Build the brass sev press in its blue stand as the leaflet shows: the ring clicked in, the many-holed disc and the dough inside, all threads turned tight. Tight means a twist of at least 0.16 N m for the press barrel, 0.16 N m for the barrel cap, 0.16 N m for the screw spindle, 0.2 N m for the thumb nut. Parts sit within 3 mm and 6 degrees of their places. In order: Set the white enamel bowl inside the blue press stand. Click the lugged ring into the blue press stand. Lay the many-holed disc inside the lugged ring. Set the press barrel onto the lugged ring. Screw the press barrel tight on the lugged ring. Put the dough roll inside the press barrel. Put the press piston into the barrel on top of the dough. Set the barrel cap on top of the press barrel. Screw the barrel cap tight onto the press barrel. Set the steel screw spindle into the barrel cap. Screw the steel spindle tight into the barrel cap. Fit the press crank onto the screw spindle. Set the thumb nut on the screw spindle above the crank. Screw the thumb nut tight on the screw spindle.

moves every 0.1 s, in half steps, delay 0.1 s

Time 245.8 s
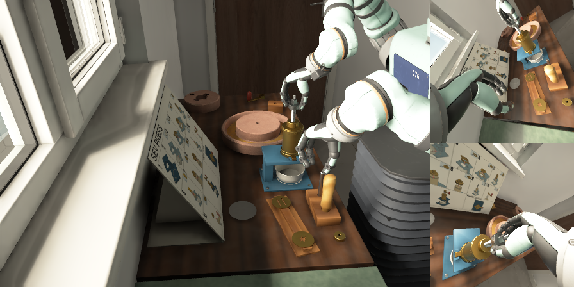C531 R548604469500600500431500572029t512519604i518561605m503559605e588530516 L546605397500600500559500420025t513480604i518442605m503442605e620585350

Rm501502500
hold
Ri500501500
R501496502500496500500
R501496502500472500500
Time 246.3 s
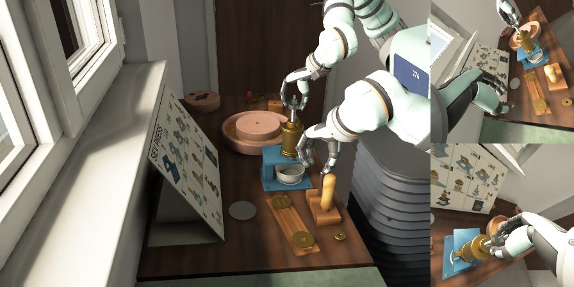C531 R548604469500600500431500572032t512517604i518561605m504562605e588530516 L546604397500600500559500420025t513480604i518442605m503442605e620585350

R503498503500444500500
R504498505500418500500
R503498503500400500500
R503498503499392498500e438560618
